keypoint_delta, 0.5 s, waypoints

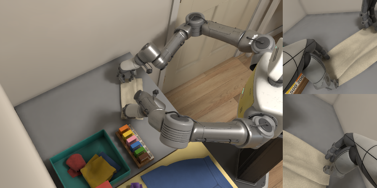R 7 1468 988, 0 100 -4, -100 0 -5, 18, tips 16 33 134, 25 66 136, 6 67 135, -11 66 132. L 51 1485 797, 11 97 23, 99 -9 -12, 43, tips 12 -12 134, 16 -95 135, 7 -47 80, -11 -43 72. Base. Camera 1504, 5 85 52, 100 -6 0

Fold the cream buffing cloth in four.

R496501501489499499511499499t501507499i500495499m500496499r500498500 L511503501489506502479498501t499501500i500501501m500500500r500500500 B500500500
